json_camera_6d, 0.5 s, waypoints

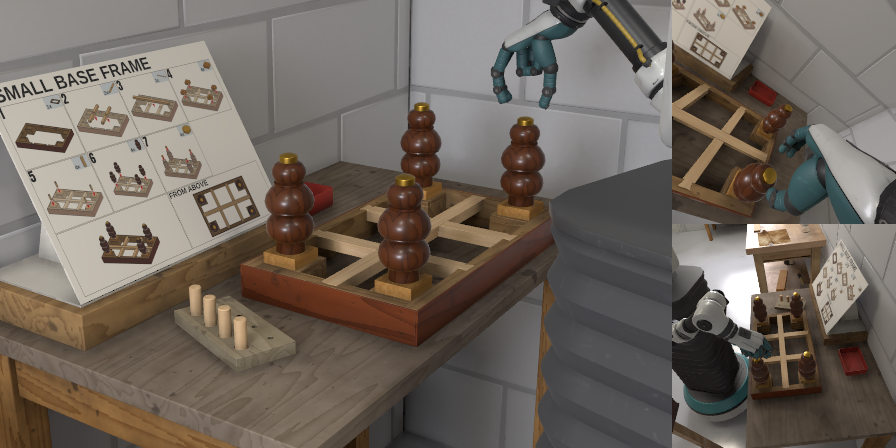R 290 -195 1507, 1 94 33, -75 -21 62, 53, tips 15 14 124, 23 81 125, 6 83 125, -10 40 65, -22 39 59. Base. Camera 566, -1 -94 -34
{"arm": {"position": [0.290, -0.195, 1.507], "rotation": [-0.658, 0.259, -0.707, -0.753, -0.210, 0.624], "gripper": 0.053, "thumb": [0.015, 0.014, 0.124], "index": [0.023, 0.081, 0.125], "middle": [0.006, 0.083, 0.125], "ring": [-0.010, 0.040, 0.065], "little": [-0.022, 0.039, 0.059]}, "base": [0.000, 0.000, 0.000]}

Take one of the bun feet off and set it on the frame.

{"arm": {"position": [0.290, -0.195, 1.507], "rotation": [-0.658, 0.258, -0.707, -0.753, -0.221, 0.620], "gripper": 0.057, "thumb": [0.015, 0.011, 0.124], "index": [0.023, 0.082, 0.125], "middle": [0.006, 0.083, 0.125], "ring": [-0.010, 0.040, 0.066], "little": [-0.021, 0.039, 0.060]}, "base": [0.000, 0.000, 0.000]}
